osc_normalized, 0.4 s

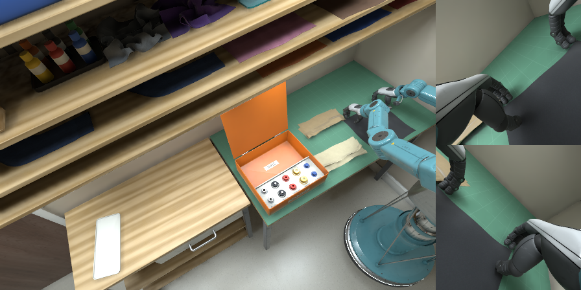R 603 -195 17, 2 0 -100, 100 7 2, 39, tips 15 20 124, 21 74 126, 4 74 125. L 586 -6 16, 2 0 -100, -100 -8 -2, 39, tips 15 -20 124, 21 -74 125, 4 -74 125. Base. Camera 3 845 1178, 56 -8 -83, -38 -91 -16

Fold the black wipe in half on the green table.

[0.000, 0.000, -0.037, 0.000, 0.000, 0.000, 0.19, 0.000, 0.000, 0.000, 0.000, 0.000, 0.000, 0.000, 0.000, 0.000, 0.001, -0.002, -0.036, 0.000, 0.000, 0.000, 0.19, 0.000, 0.000, 0.000, 0.000, 0.000, 0.000, 0.000, 0.000, 0.000, 0.000, 0.000, 0.000]
